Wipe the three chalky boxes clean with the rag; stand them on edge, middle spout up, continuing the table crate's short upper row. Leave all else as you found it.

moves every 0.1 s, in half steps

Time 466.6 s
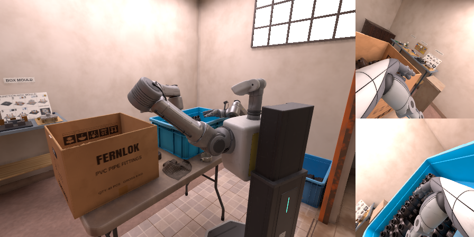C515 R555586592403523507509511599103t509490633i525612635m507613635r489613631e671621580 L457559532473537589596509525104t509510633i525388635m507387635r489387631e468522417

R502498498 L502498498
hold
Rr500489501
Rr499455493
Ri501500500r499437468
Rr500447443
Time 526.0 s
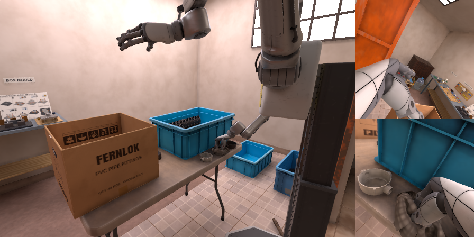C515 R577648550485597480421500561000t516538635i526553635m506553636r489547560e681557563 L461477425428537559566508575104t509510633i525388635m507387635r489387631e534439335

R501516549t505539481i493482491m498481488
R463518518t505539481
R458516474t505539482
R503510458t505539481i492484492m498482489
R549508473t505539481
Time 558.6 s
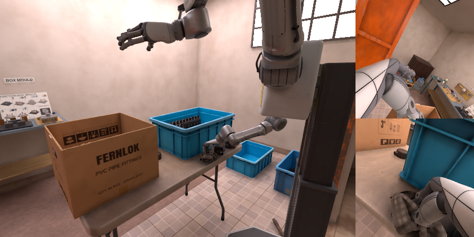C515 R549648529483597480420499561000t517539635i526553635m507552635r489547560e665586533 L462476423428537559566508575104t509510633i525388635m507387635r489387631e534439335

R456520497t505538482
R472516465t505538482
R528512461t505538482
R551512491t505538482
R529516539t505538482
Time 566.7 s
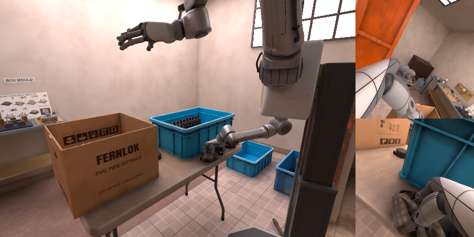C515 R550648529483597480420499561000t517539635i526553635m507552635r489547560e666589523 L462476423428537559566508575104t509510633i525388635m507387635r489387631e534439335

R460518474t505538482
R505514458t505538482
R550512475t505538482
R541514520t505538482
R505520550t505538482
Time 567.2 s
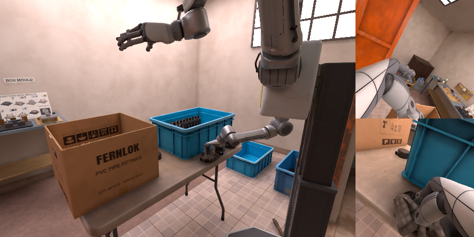C515 R551648526484597480420499561000t517539635i526553635m507553635r489547560e667589520 L461477424428537559566508575104t509510633i525388635m507387635r489387631e534439335

R467522519t505538482
R460518476t505538482
R505514458t505538482
R549512473t505538482
R539514520t505538482
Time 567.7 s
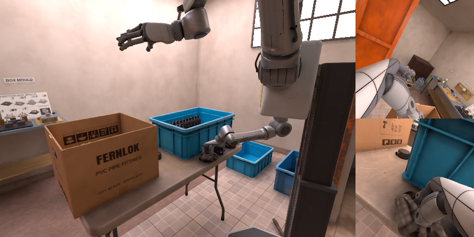C515 R550648525484597480421499561000t517539635i526553635m507553635r489547560e666590518 L460477424428537559566508575104t509510633i525388635m507387635r489387631e534439336

R505518550t505538482
R476520522t505538482
R467520481t505538482
R491514475t505538482
R517512492t505538482
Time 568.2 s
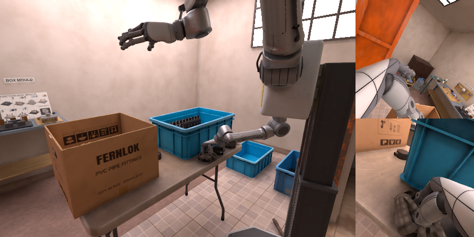C515 R547648527484597480421499561000t517539635i526553635m507553635r489547560e663591519 L461477424428537559566509575104t509510633i525388635m507387635r489387631e534439336

R520512500t505538482
Rt505538482
Rt505538482
Rt505538482
Rt505538482
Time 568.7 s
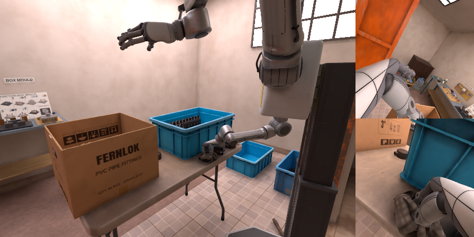C515 R549648527484597480420499561000t517539635i526553635m507553635r489547560e665590519 L461477424428537559566508575104t509510633i525388635m507387635r489387631e534439335

Rt505538482
Rt505538482
Rt505538482
Rt505538482
Rt505538482
Rt505538482
R502500502500500500500t505538482
R502488502t505538482
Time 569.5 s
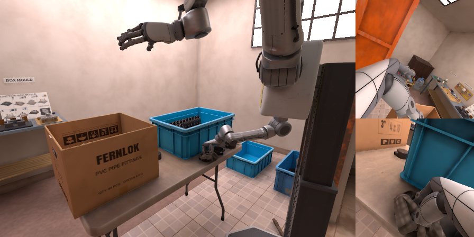C515 R549648527484597480420500561000t517539635i526553635m507553636r489547560e665590519 L461477424428537559566508575104t509510633i525388635m507387635r489387631e534439335

R504470499t505538482
R506440499t504530487i495485493m498485492
R504412499t503522492i496489496m499489495r500500499
R492404490499500494500t502522492e478496531
R477410470497498488500t503526490i500485494m499488494
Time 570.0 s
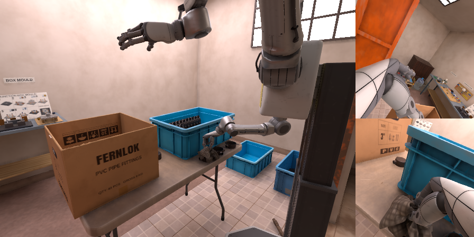C515 R548630526485597480421501561000t516538635i525554636m508553636r489547560e664589523 L462476424428537559566508575104t509510633i525388635m507387635r489387631e534439335

R455438446499496484500t504530488i496485493m497486492
R432474423500496482500t504533486i494485493m498485491r500500501
R418498414504496481500t504535484i493484492m500484490
R413508413507494486500t505538482i492483492m498482489e372506485
R408508424511494494500t505538481e371486528
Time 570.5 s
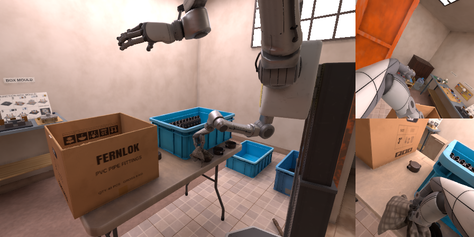C515 R530624506501598482419511558000t517539635i528552635m507553636r489547560e635593519 L461477424428537559566508575104t509510633i525388635m507387635r489387631e534439335

R401508442512494499500t505538482e370472543
R395502468510500506500t505538482e381466526
R390494495507506513500t505538482e402472503
R396500523500514516500t505538481m498482488e429480493
R411514544490520519500t505538481e454486494
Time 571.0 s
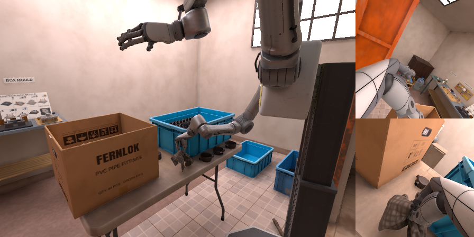C515 R501625500495599490421503562000t517539635i527552635m506553636r489547560e606586523 L461477424428537559566508575104t509510633i525388635m507387635r489387631e534439335

R437540547489518515500t505538481e474490495
R469570535t505538482
R488576521t505538482
R495564513t505538482
R500540508t505538482
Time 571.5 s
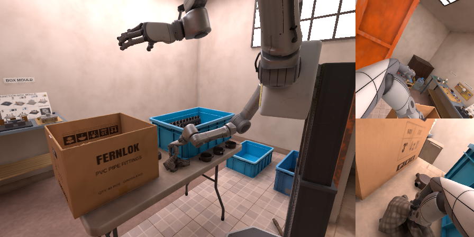C515 R490641508489598486426501567000t517539635i527553635m507553636r489547560e601585521 L461477424428537559566508575104t509510633i525388635m507387635r489387631e534439335

R503516503498500502500t505538482
Rt504534485i493484493m498483490
Rt503526490i494488495m499487493r500500499
Rt502520493i496491496m499490494
Rt502520493m500490495
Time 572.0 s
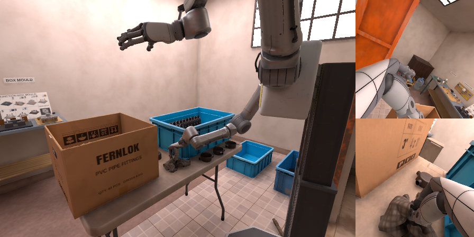C515 R490643508488598485426501567000t516539635i525553635m505552636r489547560e602585521 L461477424428537559566508575104t509510633i525388635m507387635r489387631e534439335

R502498502t502520493
R503498503t502521493
Rt503522493r500500501
Rt503522493
Rt503522493
Rt503522493
Rt502521493i497493497m497492495
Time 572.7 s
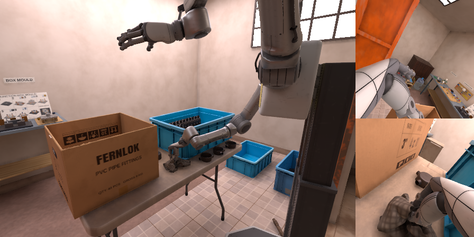C515 R490643508488598485426501567000t516537636i527551635m509552637r489547560e602585521 L461477424428537559566508575104t509510633i525388635m507387635r489387631e534439335

Rt501511496i500506502m499502498r500498503
Rt498492498i501519502m500520500r500499505
Rt497480499i501530501m499533501r500497508
Rt496476500i499526499m499527499r500499506
Rt498485500i498522497m497519498r500499505
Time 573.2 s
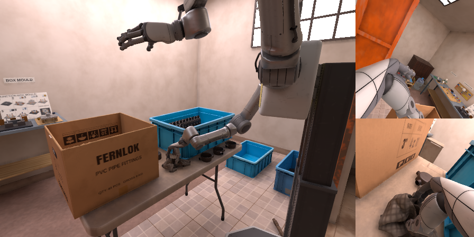C515 R490643508488598485426501567047t513519634i527581636m507584636r489544569e602585521 L461477424428537559566508575104t509510633i525388635m507387635r489387631e534439335

Rt499495500i498508499m499504499r500499503
Ri499501500
Rm501497500
hold
hold
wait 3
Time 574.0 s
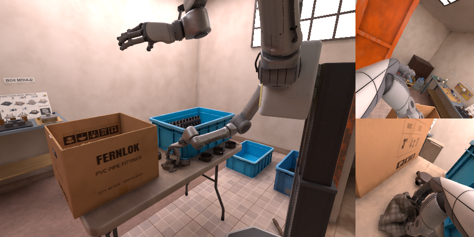C515 R490643508488598485426501567051t513517634i525585635m507585635r489543571e602585521 L461477424428537559566508575104t509510633i525388635m507387635r489387631e534439335

R502494502
R504480501
R504466501
R502460500
R502458500e492494512
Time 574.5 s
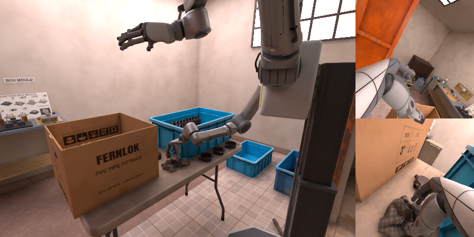C515 R491636508488598485426501567051t513517634i525584636m507585635r489543571e602585522 L461477424428537559566508575104t509510633i525388635m507387635r489387631e534439335

R502460502e493494514
R502462502e493494508
R502458500e492494510
R505450495500500502500e489486525
R515440482505496503500e493486532
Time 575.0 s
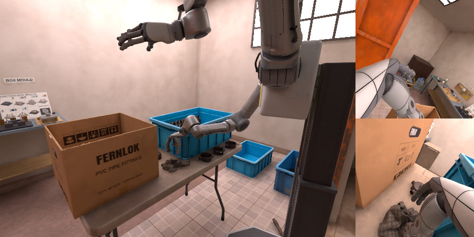C515 R491624508487598486426500567051t513517634i525584636m507585635r489543571e601583526 L461477424428537559566508575104t509510633i525388635m507387635r489387631e534439335

R529436465509490504500e504496520
R563460441514486507500e535514502
R594488432515484511500
R617516462506484511500e611534500
R628534503497488507500e636526521
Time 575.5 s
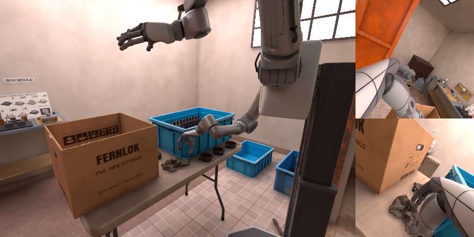C515 R513619496480598493419487557051t513517634i525584636m507585635r489543571e616588529 L461477424428537559566508575104t509510633i525388635m507387635r489387631e534439335

R626540542491492504500e644504548
R618536570484494501500e641482565
R613528584482494500500e636462577
R609520587484492500500e628446580
R605514586484490500500e620430580
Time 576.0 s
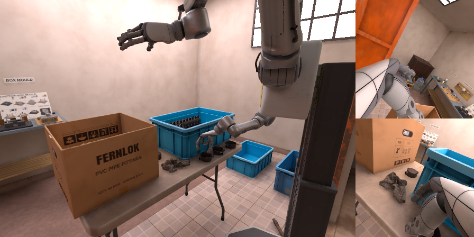C515 R544627516479595478415494552051t513517634i525584636m507585635r489543571e654581546 L461477424428537559566508575104t509510633i525388635m507387635r489387631e534439335

R602510582485488499500e608418575
R591504570489490498500e589418560
R577502555491492498500
R560502538492492500500
R542500522494494499500
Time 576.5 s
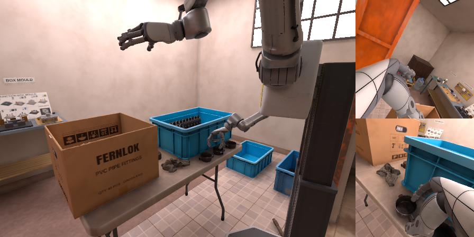C515 R565628531483593467411499545051t513517634i525584636m507585635r489543571e678561561 L461477425428537559566509575104t509510633i525388635m507387635r489387631e534439335

R523500509
hold
hold
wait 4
R502500498
hold
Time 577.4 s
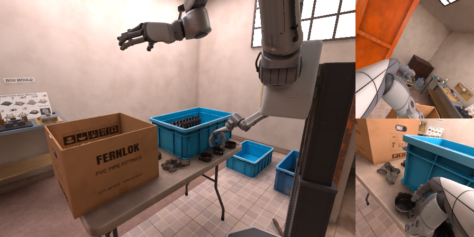C515 R566628531483593466410500544051t513517634i525584636m507585635r489543571e680559562 L461477424428537559566509575104t509510633i525388635m507387635r489387631e534439335

hold
R500500498
R486512493t501504500i500496500m500496500
R473528488t501505500i500495500m500495500
R464538483t501505500i500495500
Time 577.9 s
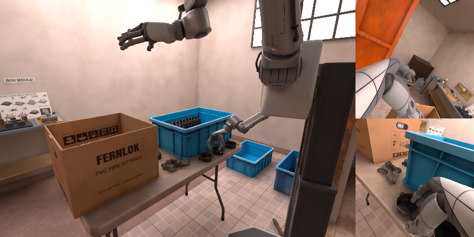C515 R562632529483593466410500544044t514520634i525581636m507581635r489543571e676563560 L461477424428537559566509575104t509510633i525388635m507387635r489387631e534439335

R459542482t501505500i500495500m500495500
R468546485502502500500t501504500i500495500m500495500
R479544490t501504500i500495500m500495500
R490540494t501504500i500495500m500495500e486524481
R498534498t501504500i500495500m500495500e491516486
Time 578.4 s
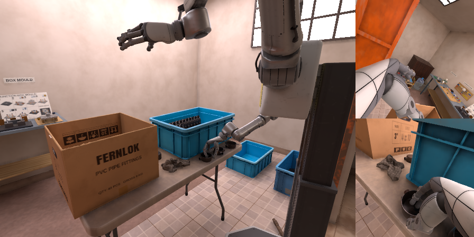C515 R555645526483593467411500545030t515527634i525573636m507573635r489543571e669572554 L461477424428537559566508575104t509510633i525388635m507387635r489387631e534439335

R502520500t501504500i500495500m500495500e498508490
Rt501505500i500494500m500495500e500502498
Rt501505500i500494500m500495500
Rt501504500i500494500m500495500
Rt501504500i500494500m500495500
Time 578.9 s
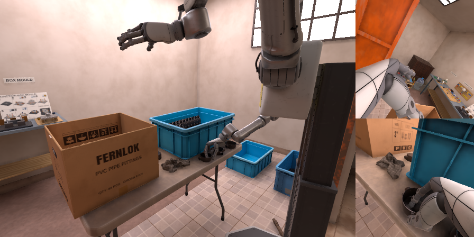C515 R555646526483593467411500545015t516533634i526564636m507565635r489543571e668574552 L461477424428537559566509575104t509510633i525388635m507387635r489387631e534439335

Rt501504500i500494500m500495500
Rt501505500i500494500m500495500
Rt501505500i500494500m500495500
Rt501505500i500495499m500495500
Rt501505500m500495500
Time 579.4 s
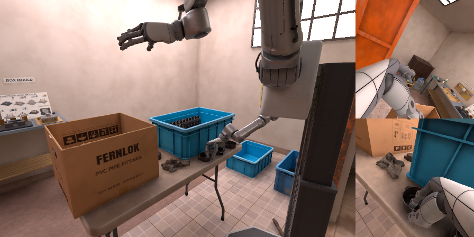C515 R555646527483593467411500545002t517539635i526556636m507558635r489543571e668573552 L461477424428537559566508575104t509510633i525388635m507387635r489387631e534439335

Rt500504499i499496499m500499499
R502500498500502502500t501512496i498493498m499496497r500501498
R501498494500514502500t502520492i497490496m499492495r500500497
R501496487500528500500t502521491i497489495m499491495r500500497
R500496482500544500500t502521492i497489496m499490495r500500497
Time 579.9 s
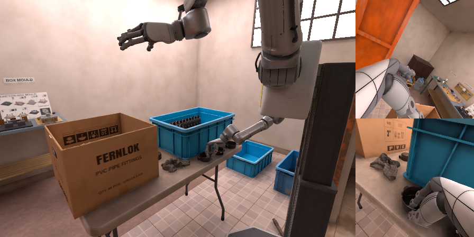C515 R555646525478593470418500558000t517541634i525555635m507557635r489543568e671577545 L461477425428537559566509575104t509510633i525388635m507387635r489387631e534439335

R499496478500554500500t502520492r500500497e512556377
R497496476500560500500t502520492r500500497e499554365
R495498479502564502500t502521492r500501497e483548358
R492500481502564502500t502521492r500501497
R490500482500564500500t501521492r500501497e454530375
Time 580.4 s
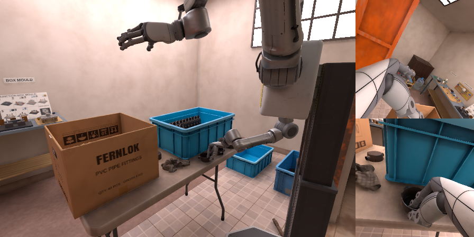C515 R553646520465593486463500593000t517541634i525555636m506557635r489544563e669591510 L461477424428537559566508575104t509510633i525388635m507387635r489387631e534439335

R486502485500562500500t501521492e442522421
R485502489502558500500t501521492r500501498e434516469
R487502495502548500500t501521492e439512491
R491502498500536500500t501521492r500502499e452508496
R496500499500520500500t501521492e471506500
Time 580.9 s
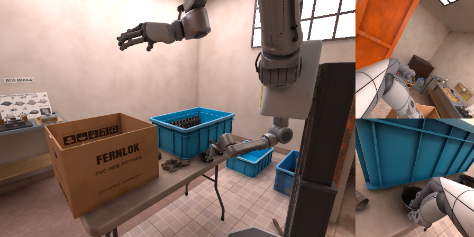C515 R549646519462592503506500600000t517540634i525554636m506557635r489546560e655595499 L461477424428537559566508575104t509510633i525388635m507387635r489387631e534439336

Rt501521492
Rt501521492
Rt501521492
Rt501521492
Rt500521492
R502500502t500521492
R503500503t500521492
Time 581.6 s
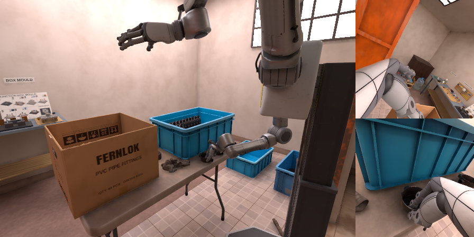C515 R549646519462592503507499600000t517540634i525554636m506557635r489547560e654595499 L461477424428537559566508575104t509510633i525388635m507387635r489387631e534439335

Rt500521492
Rt500521492m500491496
Rt500521492
Rt500521492
Rt500511497i499495498m499496498
Rt500499500i500501500m499500500
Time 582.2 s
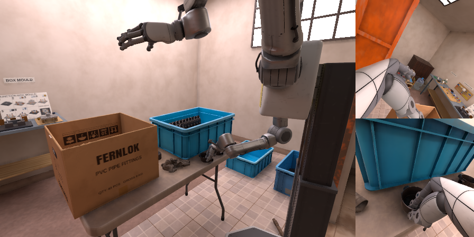C515 R549646519462593503507499600000t517540634i525554636m508557635r489547560e654595500 L461477424428537559566508575104t509510633i525388635m507387635r489387631e534439335

Rm499501500
hold
Rt500500499i500501500m500501500
Rt500499500i500501500m500501500
Rt499496500i500506500m500506500
Rt499492500i500513500m500509500r500498505
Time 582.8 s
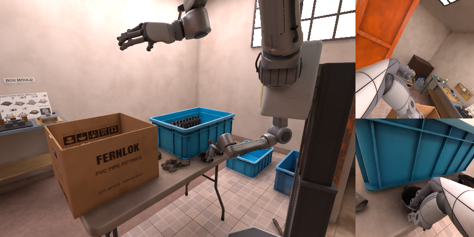C515 R549646519462593503507500600008t516536634i525559636m507562635r489547561e654595500 L461477424428537559566508575104t509510633i525388635m507387635r489387631e534439335

Rt498490500i500512499m500511500r500497507
Rt498490500i500513500m500511500r500497507
Rt498490500i500512500m500511500r500499506
Rt499494500
Rt500498500i500504500
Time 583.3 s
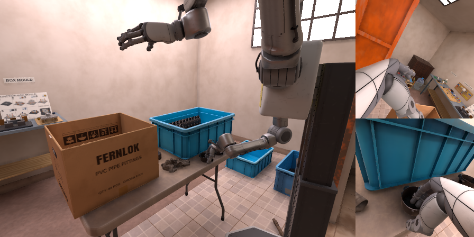C515 R549646519462593503507500600039t514522634i525578636m507578635r489544570e654595500 L461477424428537559566508575104t509510633i525388635m507387635r489387631e534439335

Rr500500501
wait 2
R502486502500494500500e503498516
R502464502498486502500e514496536
R505454505497474503500e528492553
R508456510495458505500e544484570
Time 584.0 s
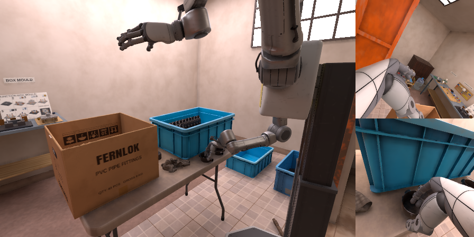C515 R549640519461592498496501600039t514523634i525578636m507578635r489543571e657594506 L461477424428537559566508575104t509510633i525388635m507387635r489387631e534439335

R512468516495446507500e556472596
R514484519493436508500e559458620
R515496521493430508500e552442634
R515500521493428508500e539428641
R515502521492430508500e521418641
